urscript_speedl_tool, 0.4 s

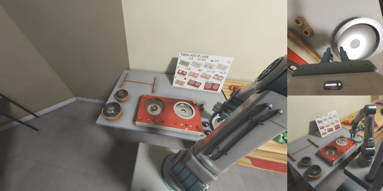R 484 585 311, -1 100 0, 76 1 -64, 30. Base. Camera 635, 0 75 66, 100 0 0

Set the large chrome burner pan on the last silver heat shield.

speedl(in_tool([0.000, 0.002, 0.037, 0.00, 0.03, 0.00]), a=5)
rq_move(185)
set_base([0.000, 0.000, 0.000])
